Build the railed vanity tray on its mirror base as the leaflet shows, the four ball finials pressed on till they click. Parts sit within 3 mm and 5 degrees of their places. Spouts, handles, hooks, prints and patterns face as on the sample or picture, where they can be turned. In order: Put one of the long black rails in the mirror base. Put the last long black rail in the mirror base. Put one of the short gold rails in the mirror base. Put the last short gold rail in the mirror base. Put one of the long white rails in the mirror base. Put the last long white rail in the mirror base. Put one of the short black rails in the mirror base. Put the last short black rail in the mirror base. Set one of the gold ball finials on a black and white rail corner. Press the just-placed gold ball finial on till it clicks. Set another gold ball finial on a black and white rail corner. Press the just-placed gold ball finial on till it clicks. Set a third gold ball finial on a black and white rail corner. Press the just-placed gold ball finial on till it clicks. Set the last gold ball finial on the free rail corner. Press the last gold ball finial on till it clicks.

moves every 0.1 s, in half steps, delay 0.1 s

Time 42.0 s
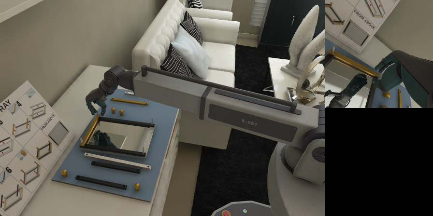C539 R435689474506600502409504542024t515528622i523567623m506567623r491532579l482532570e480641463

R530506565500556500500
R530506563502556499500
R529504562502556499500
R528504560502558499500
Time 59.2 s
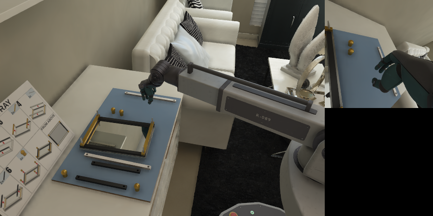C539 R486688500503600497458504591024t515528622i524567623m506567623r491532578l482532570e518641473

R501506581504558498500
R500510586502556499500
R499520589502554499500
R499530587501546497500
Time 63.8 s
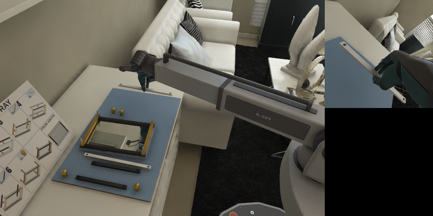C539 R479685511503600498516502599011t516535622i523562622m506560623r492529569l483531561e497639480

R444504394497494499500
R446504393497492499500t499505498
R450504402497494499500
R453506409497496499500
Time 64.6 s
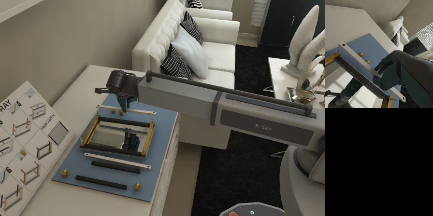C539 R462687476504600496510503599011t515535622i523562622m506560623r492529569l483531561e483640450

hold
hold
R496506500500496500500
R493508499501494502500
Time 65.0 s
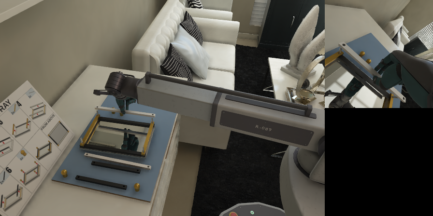C539 R462688475503600496509504599011t515535622i523562622m506560623r492529569l483531561e483640450

R495508498
R496508500500498500500
R498508501
hold
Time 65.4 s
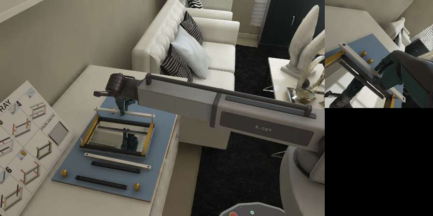C539 R461689475503600497507503600011t515535622i523562622m506560623r492529569l483531561e484641449

hold
hold
R496504502502500499500
hold
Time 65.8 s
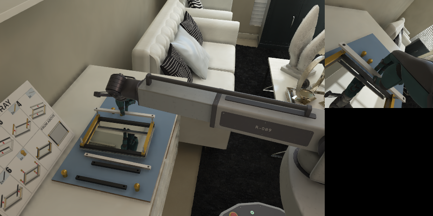C539 R461689475503600497507502600011t515535622i523562622m506560623r492529569l483531561e484641449

R496506502
R498510501
R498514501
R498514501
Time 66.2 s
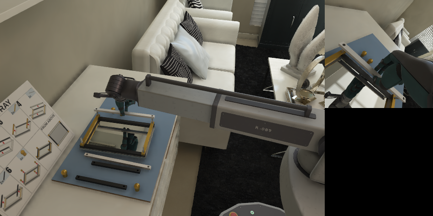C539 R461690475503600498507502600011t515535622i523562622m506560623r492529569l483531561e484642449

R496512502
hold
hold
hold
R499516503
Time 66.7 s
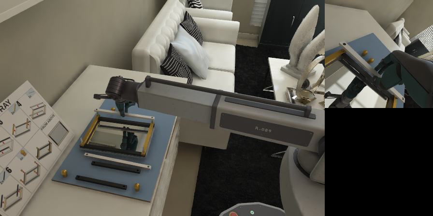C539 R461691475503600498507502600011t515535622i523562622m506560623r492529569l483531561e483643449

R499528503
R496532502
R496528502
R498520501
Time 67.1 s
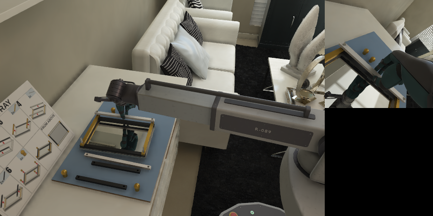C539 R461696475503600498507502600011t515535622i523562622m506560623r492529569l483531561e483648449

R498510501500500500500
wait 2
Rt500502500m500498500r500500499
R498502501t500499500i500499500m500499500r500500501l501500500
R498500501i500501500m500501500r499500500l500500499
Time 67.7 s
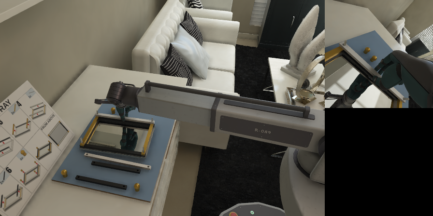C539 R461697475503600498507502600012t515535622i523562623m506560623r492529569l483531561e484648448

R498498501i500501500r500500499l499500500
R498496501t500499500i500502500m500501500r500500499l500500501
R497492504t500498500i500502500m500502500l500500501
R497486504t500495500i500505500m500506500r500501503l501500504
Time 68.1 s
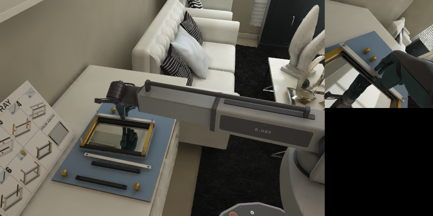C539 R461696475503600498507502600014t515534622i524564623m506561623r492529569l483531560e484647448

R499480503t500495500r500500505l500500505
R498480501i500502500r500500505l500500505
R498482501r500500504l499502506
R496488502r499501503
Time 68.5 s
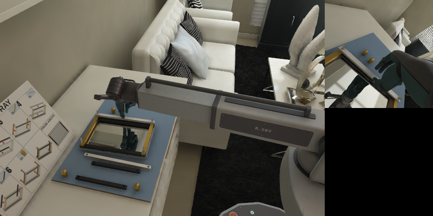C539 R461691475503600498507502600024t515529622i524568623m506567623r492529574l482530565e484642449

R496492502l500502504
Rr499501502
hold
R499504503r500501501
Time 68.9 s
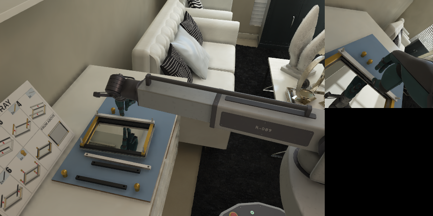C539 R461689475503600498507502600024t515529622i524567623m506567623r491531578l482532569e483641449

Rl500500501
R497504499
R496500478
R496496453500502500500
R496496429500504500500
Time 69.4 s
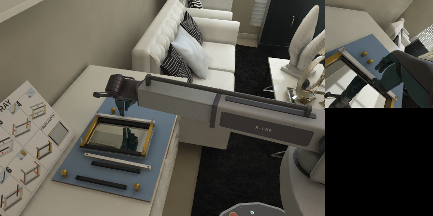C539 R461688471503600498507502600024t515529622i524567623m506567623r491531578l482532570e483640444

R496500411500504500500
R495504399499506498500
R494506392499508498500
R494508388499508498500
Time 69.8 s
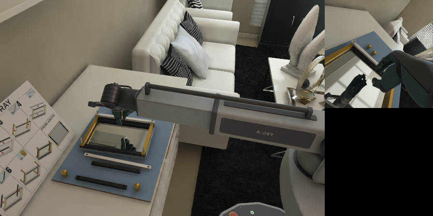C539 R460687452502600498511501599024t515529622i524567623m506567623r491531578l482532570e482639426

R495512390497508499500
R494522401497508499500
R494534417
R494542441
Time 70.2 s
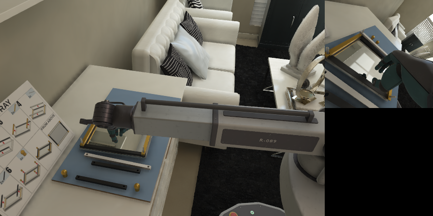C539 R460690430502600498516501599024t515529622i524567623m506567623r491531578l482532570e481642408

R496542462
R496528482500502500500
R497512495
hold
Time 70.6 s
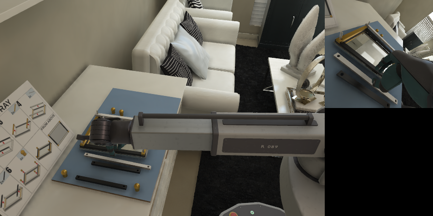C539 R459696422502600499517501598024t515529622i524567623m506567623r491531578l482532570e480646403

hold
R501524497497500499500t500501500m500498500
R502544490t500502500i500497500
R501550493t500504499i500499500m500498499r500500498l501500500
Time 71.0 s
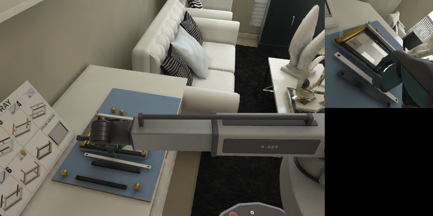C539 R460699421502600498517502598023t515529622i524567623m506566623r491531578l482532570e481650402

R499540498499498498500t500500501i500501500m500499500r500500499l501500501
R498524501t500500501i500499500
Rt500502500i500499500m500499500r500499499l501500500
Rt501506498i500497500m500498500r500499496l501499497
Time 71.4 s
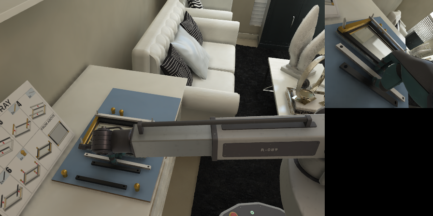C539 R460705420503600498517502599020t515530622i524566623m506563622r491532578l482532570e481654402

Rl501499496
Ri500498500r500499496l501499496
Rt500503500i500498500m500499500r500499496l501499496
Rt500503500r500499496l501500497
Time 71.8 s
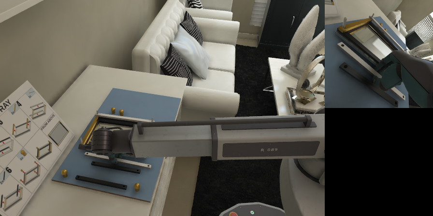C539 R460705420503600497517502599013t516535621i524563623m506562622r491530574l482531566e481654402

Rm500498500r500499496l501500497
Rt500503499i500498499m500497499r500499496
Rt500503499r500499496
Ri500498500m500497499r500500497l501500499
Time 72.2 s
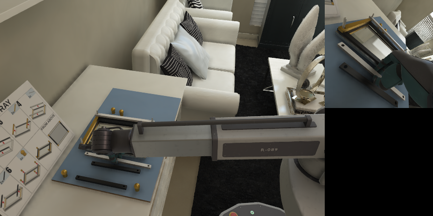C539 R460705420503600497517502599011t516535621i524562622m506561622r492529570l483531562e481654402

Rt500504499r500500497
hold
hold
R498502501i499497500m500496499
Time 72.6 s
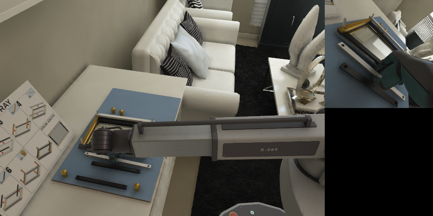C539 R460705420503600497517502599011t516535621i524562623m507561623r492529569l483530561e481654402

hold
hold
Rt500506498
hold
hold
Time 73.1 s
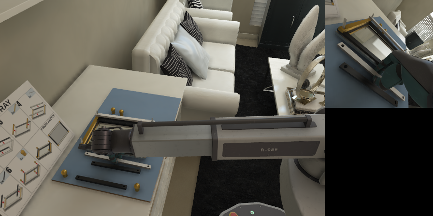C539 R460705420503600497517502599010t516535621i523561623m507560623r492529569l483530561e481653402

R499510503
R499516503
hold
R496510502
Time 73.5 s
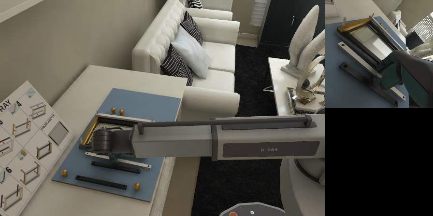C539 R460706420503600497517502599010t516535621i523561623m507560622r492529569l483530561e481654402

R496498502
R496484502
R499462503
R499444503
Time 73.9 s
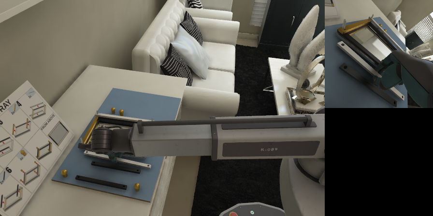C539 R460701420503600497517502599011t516535621i523561623m507560623r492529569l483530561e481650402

R498428505
R493422512
R482442533498494501500
R475474551498490501500
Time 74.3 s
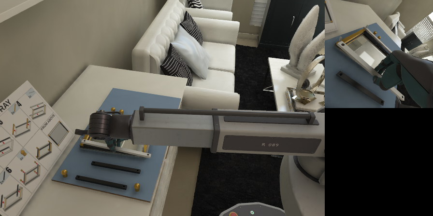C539 R459686423503600497515503599011t516535621i523561623m507560623r492529569l483530561e480637405

R475502551497490499500
R479516541499492498500t501506498i500499500m499496499
R488516521500496500500
hold
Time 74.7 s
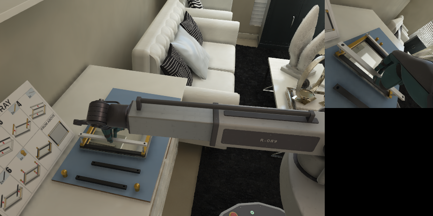C539 R455687431503600496510504599011t516535621i523562623m506560623r492529569l483530561e478638412

hold
hold
R494508501501494497500
R491512500501488493500
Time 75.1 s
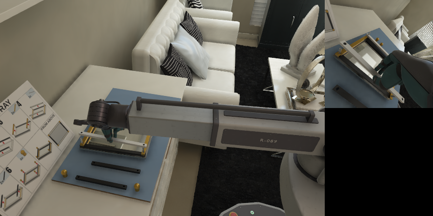C539 R455687431503600496509503600011t516535621i523562623m506560623r492529569l483530561e478638412

R492514502
R496510502
R499506503
hold
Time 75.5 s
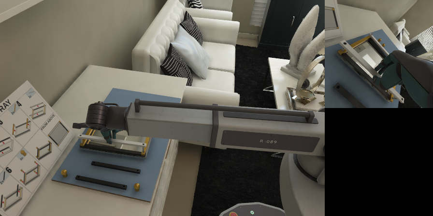C539 R454689431506600497504503600011t516535621i523562623m506560623r492529569l483530561e477640412

hold
R496504502
hold
hold
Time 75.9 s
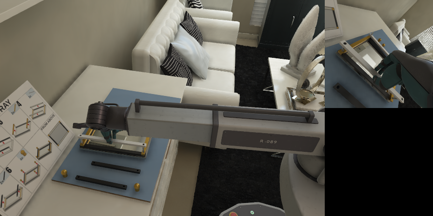C539 R454689431506600497505503600011t516535621i523562623m506560623r492529569l483530561e477640412

hold
R497506504
R497508504t499507498
R497510504
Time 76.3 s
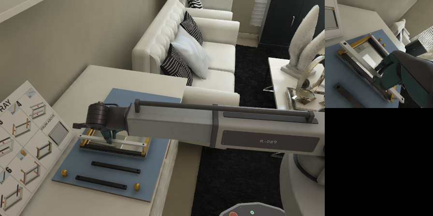C539 R454689431506600497505503600011t516535621i523562623m506560623r492529569l483530561e477640412

R496512502
R496514502
R498512501
hold
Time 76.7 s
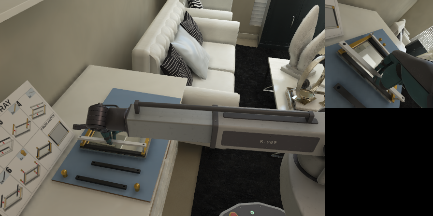C539 R454690431506600497505502600010t515536621i523562623m506560623r492529569l483530561e477641412

hold
R496504502t501508497i500497499m500495497
R496500502t501513495i500495499m500493496r500500497
R499496503t502515494i499493498m500491496l501501499
R499494503r500500496l501500498
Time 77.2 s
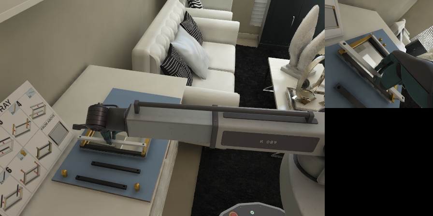C539 R454690431506600497505503600010t515536621i524562623m507560622r492529568l483531560e477641412

R499496503r500500496l500500498
Rm499491496r500500496l500500498
hold
hold
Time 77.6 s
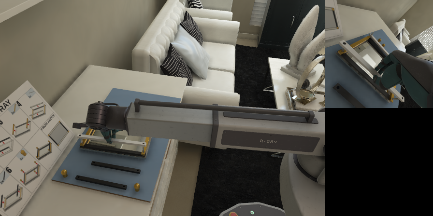C539 R454689431506600497505503600009t516536621i523561622m507560623r492529565l483531557e477640412

R496504502500504500500
R496504500502506499500
hold
R498506501
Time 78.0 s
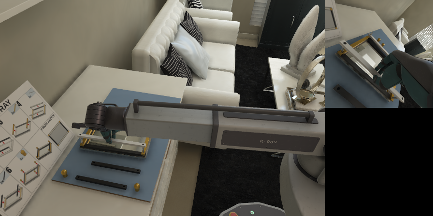C539 R454689431506600498507502600009t516536621i523561622m506560623r492529564l483531557e476640411

hold
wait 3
R498506501
R498508501i500494499
R498510501
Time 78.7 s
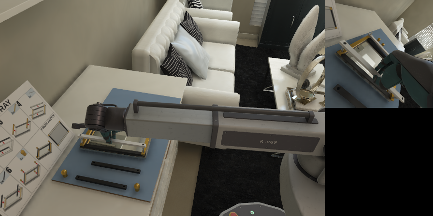C539 R454689431506600498507502600009t516536621i523561622m506560623r492529564l483531557e476641411

R496512502
R497514504
R499512503
hold
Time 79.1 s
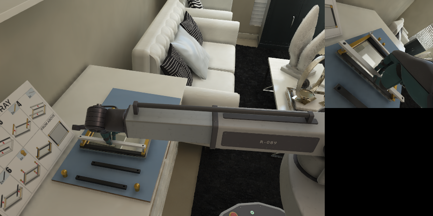C539 R454691431506600498507502600009t516536621i524561623m506560623r492529564l483531557e476642411

R498504501
hold
R496506502
R496516502
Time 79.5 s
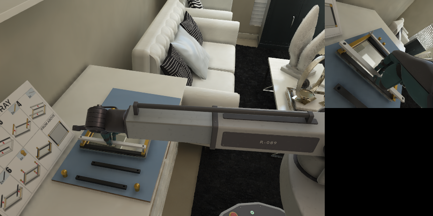C539 R454691431506600498507502600009t516536621i524561623m506560623r492529564l483531557e476642411

R498528501
R498534501
R498530501
R496518502
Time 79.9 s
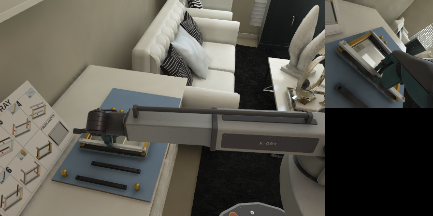C539 R454696431506600498507502600009t516536621i524561623m506560623r492529564l483531557e476647411

hold
hold
hold
Rt500508497i499497499m500495498
R499502503t499500500i500501500m500501500r500500499
